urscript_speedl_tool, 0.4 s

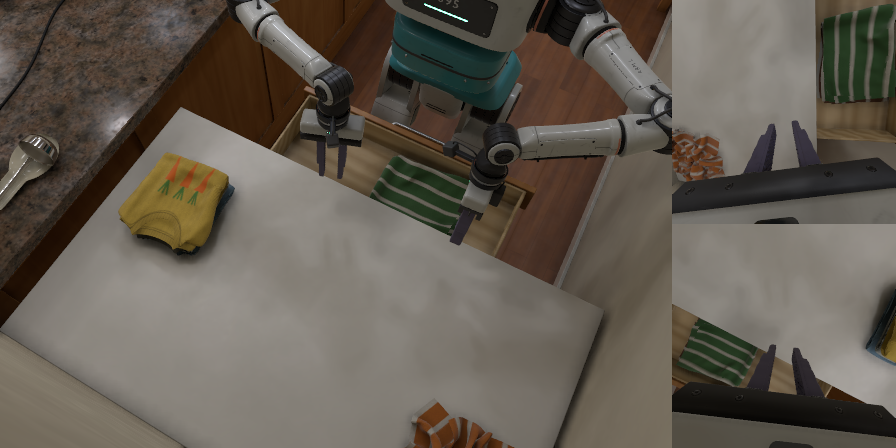R -15 1190 715, -3 99 -14, -99 -1 16, 30. L 260 1182 555, -15 96 -24, 40 27 87, 30. Base. Camera 2121, 0 90 44, 100 0 0

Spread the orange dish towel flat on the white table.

speedl(in_tool([0.008, 0.018, -0.002, -0.10, 0.07, -0.09]), a=5) # right
rq_move(195) # right
speedl(in_tool([-0.044, -0.084, 0.024, 0.21, 0.02, -0.58]), a=5) # left
rq_move(195) # left
set_base([0.000, 0.000, 0.000])
